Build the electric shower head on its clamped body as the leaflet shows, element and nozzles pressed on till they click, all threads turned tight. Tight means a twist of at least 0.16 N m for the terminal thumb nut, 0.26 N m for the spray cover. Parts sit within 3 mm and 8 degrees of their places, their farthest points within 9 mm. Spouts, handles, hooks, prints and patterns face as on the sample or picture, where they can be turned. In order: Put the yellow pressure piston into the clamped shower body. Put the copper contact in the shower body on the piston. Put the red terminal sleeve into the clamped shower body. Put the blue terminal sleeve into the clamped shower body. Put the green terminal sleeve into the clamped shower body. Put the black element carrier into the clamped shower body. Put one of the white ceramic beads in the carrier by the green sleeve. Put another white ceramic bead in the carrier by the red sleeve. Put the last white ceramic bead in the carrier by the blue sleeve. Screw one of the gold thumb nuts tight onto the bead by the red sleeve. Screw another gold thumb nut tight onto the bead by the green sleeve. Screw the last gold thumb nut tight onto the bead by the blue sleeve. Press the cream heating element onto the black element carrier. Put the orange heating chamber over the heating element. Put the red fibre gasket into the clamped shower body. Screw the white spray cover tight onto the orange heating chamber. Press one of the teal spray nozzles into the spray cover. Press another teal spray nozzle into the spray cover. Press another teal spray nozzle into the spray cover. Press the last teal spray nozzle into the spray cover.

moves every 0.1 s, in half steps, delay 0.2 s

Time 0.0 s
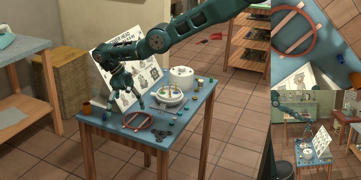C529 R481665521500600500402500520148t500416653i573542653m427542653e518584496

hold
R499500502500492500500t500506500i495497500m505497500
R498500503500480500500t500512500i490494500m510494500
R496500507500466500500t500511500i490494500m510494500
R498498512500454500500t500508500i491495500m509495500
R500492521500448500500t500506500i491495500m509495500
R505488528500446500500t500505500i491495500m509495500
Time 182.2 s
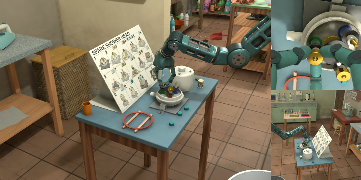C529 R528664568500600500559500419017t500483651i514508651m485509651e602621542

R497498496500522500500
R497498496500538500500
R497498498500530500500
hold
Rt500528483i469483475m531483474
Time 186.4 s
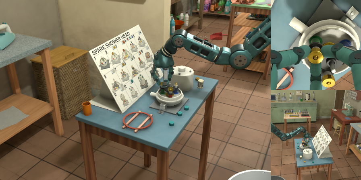C529 R528664567500600500591500459018t500482652i515509651m485508652e606624545

R502498501500548500500t500525486i473485481m528484479
R502498501501548498500t500527483i469482476m531482475
R504498500501550498500t500529481i465480471m533481472
R506498501500540500500m532481473
R506498501500520500500t500528482i465480472
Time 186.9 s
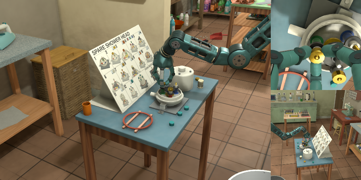C529 R527664567500600500569500427016t500484651i516509651m487507651e602621542

hold
hold
R507498499500522500500
R507498499500538500500
R507498499501530498500
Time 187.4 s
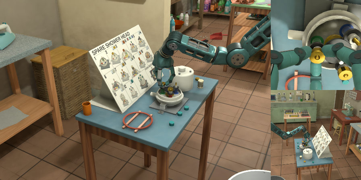C529 R527664567499600500558500418016t500485651i516509651m487508651e601620542

hold
Ri465481472m532483474
R507498499i465481471m532483474
Rt500522487i472485480m526486482
Rt500508496i489494495m510495495
Rt500499500i500500501m499500500
Rt500499500i501500500
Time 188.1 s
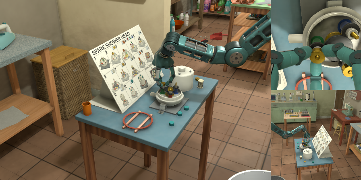C529 R527664568500600501544501410017t500484651i517510652m487508651e599619541

Rt500499500i501501500m499500500
Rt500499499i502501499m499500499
Rt500496499i504502500m496502499
Rt500494500m495503500
Rm495503501
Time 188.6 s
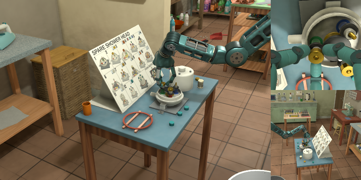C529 R528664568500600501543501410023t500481652i518511652m483510652e600619541

Rm497502501
hold
hold
hold
R498486499
R500474500500502500500
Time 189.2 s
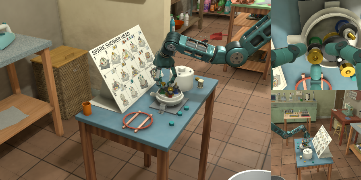C529 R528664567500600501543500410034t500475652i522512652m478513652e600619541

R503466504500506500500
R512468511500510500500
R528474527500518500500
R545480546498528499500
R561484564498534499500
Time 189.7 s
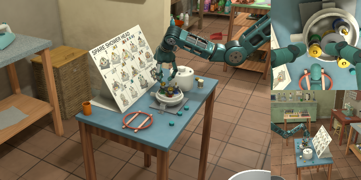C529 R531657570500600501536501407034t500475652i522512652m478513652e599619542

R571486574500538500500
R577490580500542500500
R579494581501544498500
R579498581501544498500
R579502581501544498500
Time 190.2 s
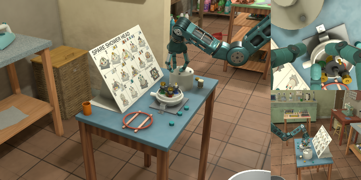C529 R549653589499600500501500400034t500475652i522512652m478513652e606622551

R579506581500544500500
R579512581500544500500
R578524578500546500500
R573536575500548500500
R560558565500544500500
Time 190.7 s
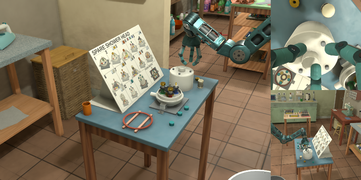C529 R570656611499600500460499408034t500475652i522512652m478513652e614624561

R548576554500536500500
R532582534
R516578516501502498500
R506560506502496497500
R500540500501496498500
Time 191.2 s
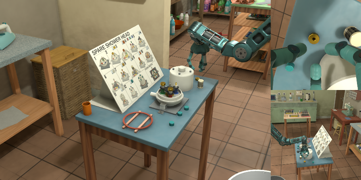C529 R582675623499600499439499421034t500475652i522512652m478513652e620625565

R498518499
R500506500502498501500
hold
hold
hold
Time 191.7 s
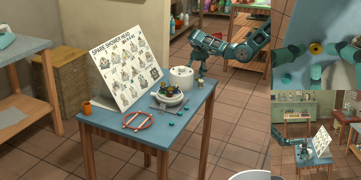C529 R582681623500600500440500420034t500475652i522512652m478513652e620626565

hold
R498498499
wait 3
R500506500
R500514500
R500524500
R500528500
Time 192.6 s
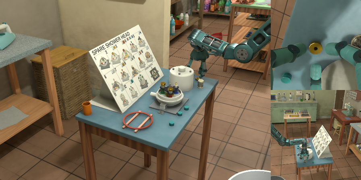C529 R581681623500600500441500420034t500475652i522512652m478513652e620626565

R500524500
R500516500
hold
hold
hold
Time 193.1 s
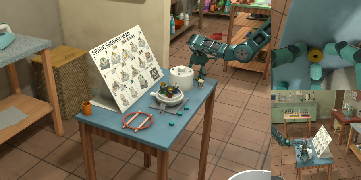C529 R582687623500600500441500420034t500475652i522512652m478513652e620626565

R500500500t500504500i497498500m504498500
hold
Rt500504500i496498500m504498500
Rt500504500i496498500m504498500
Rt500504500i496498500m504498500
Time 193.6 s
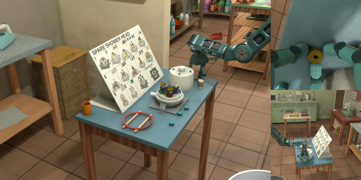C529 R581687623500600500441500420026t500479652i519511652m481511652e620626565

Rt500504500i496498500m504498500
Rt500501500i499500500m501499500
Rt500504498i495497497m506497497
Rt500508496i489494494m511494494
Rt500510495i487492493m514492492
hold
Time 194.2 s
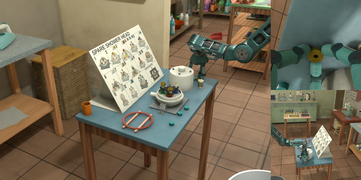C529 R581687623500600500441500420020t500482652i516509652m484509652e620626565

hold
R500486500m512493494
R500470500
R499448497496498503500
R501428494495492504500
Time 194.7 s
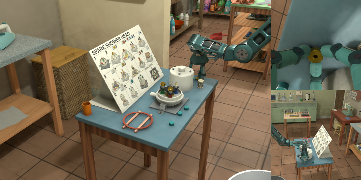C529 R581685623500600500441500420018t500482652i515509652m485509652e620626565

R498414483499472502500
R493410468501452498500
R476426448502440497500
R460446432502434497500
R445464421502436497500
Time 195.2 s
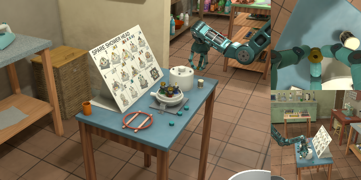C529 R580665618499600499462499407018t500482652i515509652m485509652e622628561

R435474415500438500500
R433484412499438502500
R433486412499438502500
R434486413500436500500
R437488412498432499500
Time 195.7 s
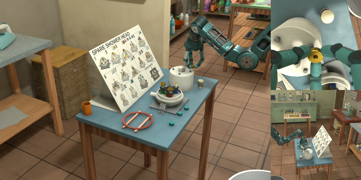C529 R565657597500600500520500402018t500482652i515509652m485509652e619630551

R437492412497434501500
R438496415499438502500
R447502427499446502500
R459506443499454502500
R476512466497468501500
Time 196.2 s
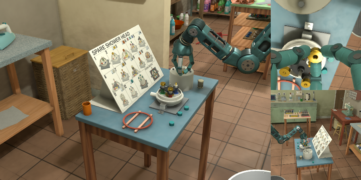C529 R548654573500600501572500430018t500482652i515509652m485509652e615629544

R488516484497480501500
R497512496500490500500
hold
R502500501499500502500t500510495i489492494m511492494
R500500500
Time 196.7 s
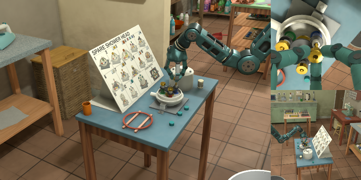C529 R543657567501600500585500448018t500482652i515509652m485509652e615629543

Ri489492494m511492494
R500502500i489492494m511492494
R502508501i489492494m511492494
R503514504i489492494m511492494
R501518503i489492494m511492494
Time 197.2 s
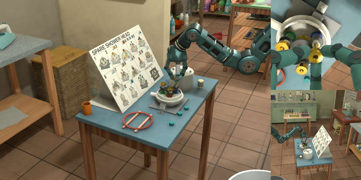C529 R543658567500600500585500448018t500482652i515509652m485509652e616630543

R499518502i489492494m511492494
R500518500i489492494m511492494
R500516500i489492494m511492494
R500510500500506500500i489492494m511492494
R499502502500510500500i489492494m511492494
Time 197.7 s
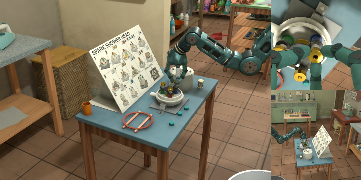C529 R543662567500600500585500448018t500482652i515509652m485509652e617631543

R499500502500512500500i489492494m511492494
R499500502501510498500i489492494m511492494
R499500502501506498500i489492494m511491494
Ri489492494m511491494
Ri489492494m511491494
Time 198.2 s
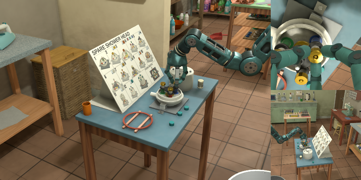C529 R543663567500600500581500441018t500482651i515509652m485509652e617630542

Ri489492494m511491494
Rt500507497i492494496m509493496
Rt500502499i497498499m503498499
Rt500499500i501500500m499500500
Rt500499500
Rt500498500i501501500m499501500
Ri501501500
hold
Rm500500499
R497500501
R483500506
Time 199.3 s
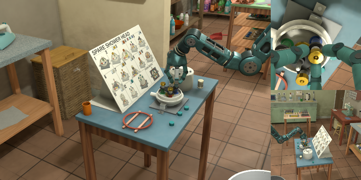C529 R543663567501600500581500441024t500479652i517510652m482511653e616630542

R472500509
R486500483i499499499
R510502453
R519500453499500502500i494497497
R518500480i491495497
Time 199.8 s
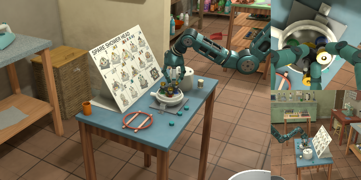C529 R541663565501600500581499441030t500479652i524514654m482511652e615630541

R528500520i494497498
R536502546i500500501m499500500
R531502547i502501501
R512502527t500507498
R474498513t500505498
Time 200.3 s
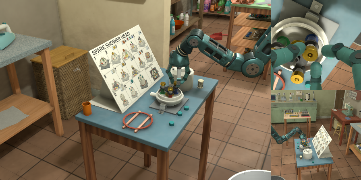C529 R547663568500600500581500441027t500476653i517510652m481511652e620632542

R444500505t500501500
R444500501m504498499
R472502493m506496498
R504500468t500499500
R525498447
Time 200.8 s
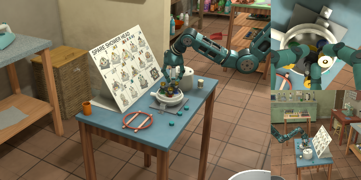C529 R539664569501600500581499441027t500480652i519511652m481511652e613628544

R526500450m500500501
R518498476i494496497m499500500
R522500517i497498499
R533504548i499500500m499500500
R532504550
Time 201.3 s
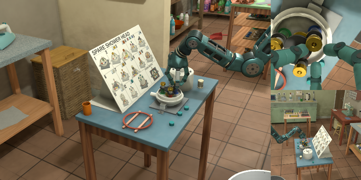C529 R544663563499600500581501441027t500476653i518511652m481511652e618631541

R514500528t500506498i501500500
R474496510
R442500504t500501500
R444500501
R472502493t500499500m506497498
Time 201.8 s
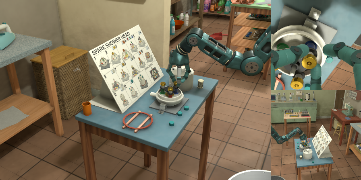C529 R543663570500600500581500441030t500479652i519511652m476514654e615630544

R503500470t500499500
R525498447m501499500
R526498450
R518500476i494497498m499500500
R524502518
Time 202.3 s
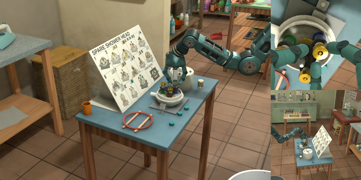C529 R543663563500600500581500441028t500478652i521512653m481511652e616631540

R533502548i499500500
R530502549t500502500
R512502527t500506499
R473498512
R442498504t500500499i501500500
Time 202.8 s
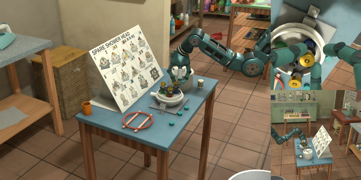C529 R547664570500600499581500441028t500478653i519511652m480511652e620632543

R444498501t500499500
R472502493
R505500471
R525498447
R526498450
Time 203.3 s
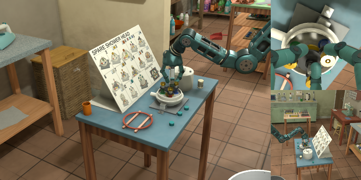C529 R539663568501600500581500441030t500477652i522513653m481511652e614629543

R517500478i494497499
R524502518i497498500
R534502546i499500500
R530502549
R512502527t500506498
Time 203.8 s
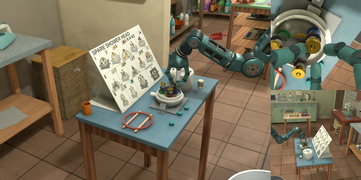C529 R545663566500600500581501441031t500472654i519511652m481511652e619632541

R473498512
R442498504t500501500
R443498500t500499500
R472502493m505497499
R505500471
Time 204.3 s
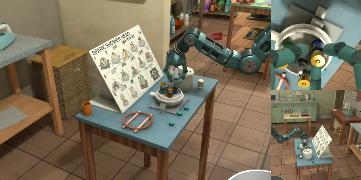C529 R540663570500600500581500441029t500478652i519511652m479512653e613628544

R525498447
R526500450
R517500478i495497498
R524502518m499500500
R530502544
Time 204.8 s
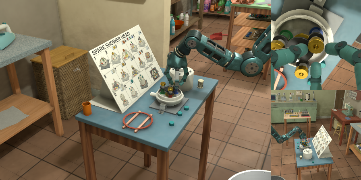C529 R543663562500600500581500441029t500477652i520512652m481511653e617631540

R513502537
R486502508t500506499
R479500493t500504499
Rt500501500i500500501
hold
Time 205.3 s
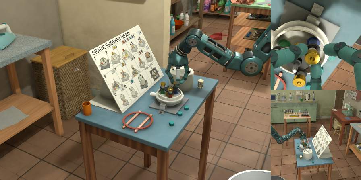C529 R544663567500600500581500441028t500478652i519511652m480511653e617631542

R499500502
hold
hold
hold
R500500500
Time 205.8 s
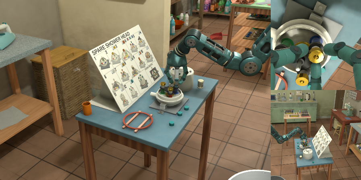C529 R543664567500600500581500441028t500478652i520511653m480511653e617630542

hold
R502500501
hold
hold
R483500509
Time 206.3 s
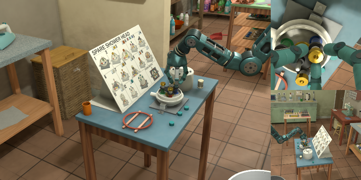C529 R543664567500600500581500441028t500478652i520511653m480511653e617631542

R470500513
R485500485
R511500456i499500499
R520500456
R520498481i494497497
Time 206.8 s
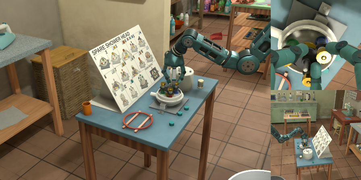C529 R541664565500600500581500441032t500478652i524514654m480511653e616630541

R529500518
R535502547i499500500
R530502549
R510500526t500506498
R473498512
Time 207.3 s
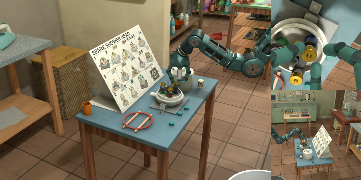C529 R547664569500600500581500441030t500475653i520511652m480511653e620632542

R442500504
R444498501t500499500m503498499
R471502495m507496498
R506502469m503499499
R525498447
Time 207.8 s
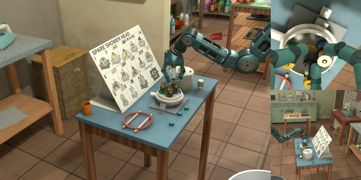C529 R539664570501600500581499441029t500477652i520512652m480512653e613628544

R526498450
R519498478i495497498m499500500
R524502518
R529502546t500502500i499500500
R513502537
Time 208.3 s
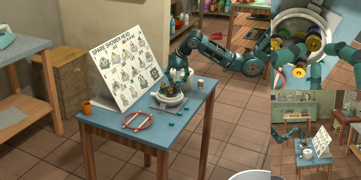C529 R544663563499600500581501441031t500474653i519511652m481511652e618631541

R488502509499498497500t500507498
R479500493500482500500t500504499
R488502493502468501500t500501500
R497504498500474500500t500499500
hold
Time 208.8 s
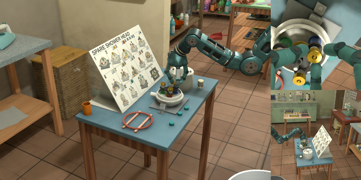C529 R543664567500600500587500451028t500478652i519511652m480511652e618631543

hold
R502500501
hold
hold
R499502497
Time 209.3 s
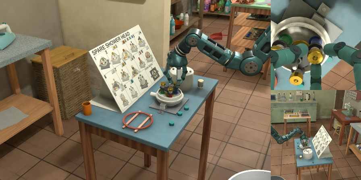C529 R543664567500600500589500455028t500477652i519511652m480511652e618631543

R499502497
hold
hold
Rt500502500i498499500m501499500
Rt500504500i496498500m504498500
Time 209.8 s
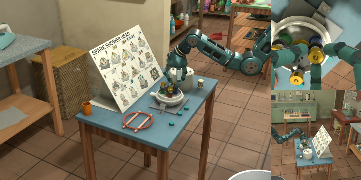C529 R543664567500600500589500455028t500477652i519511652m480511652e618631543

Rt500504500i496498500
Rt500505500i496497500m504498500
Rt500499500i500500499m504498500
Ri500500499m504498500
Rt500506498i493496497m505497498
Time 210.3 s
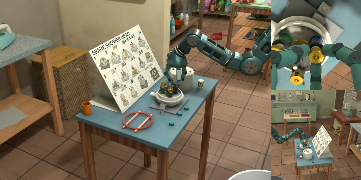C529 R543664567500600500589500455022t500480653i517510653m485509653e618631543

Rt500518492i478487488m519489488
R500500500500502500500t500525487i470483480m527485480
R500500500500524500500t500523488
R500500500500550500500m525486482
R502498501500564500500t500524486i468482477m528484479
R502498501502564501500t500527484i465480473m531482475
